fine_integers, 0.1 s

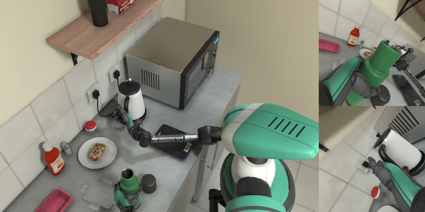R 666 -315 166, 100 0 -1, 0 -100 -3, 0, tips 65 96 79, 24 80 105, 4 83 112, -14 78 105, -32 69 91. L 487 31 137, -28 -87 -42, -95 32 -2, 57, tips 16 -11 124, 21 -82 125, 4 -85 125, -13 -88 122, -27 -86 109. Camera 278 640 1280, 10 -69 -72, -99 -13 -1
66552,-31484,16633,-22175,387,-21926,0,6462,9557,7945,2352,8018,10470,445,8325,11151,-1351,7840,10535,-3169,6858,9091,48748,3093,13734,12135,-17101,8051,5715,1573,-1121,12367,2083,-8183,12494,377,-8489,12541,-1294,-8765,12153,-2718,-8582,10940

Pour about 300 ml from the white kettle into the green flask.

63917,-31848,16695,-21926,-192,-21657,0,6472,9634,7866,2353,8006,10466,448,8387,11142,-1352,7828,10530,-3173,6860,9086,48706,3069,13804,12143,-17120,8040,4236,1673,-5521,11167,2056,-5778,12095,392,-6850,12170,-1218,-7940,12084,-2506,-8316,10947
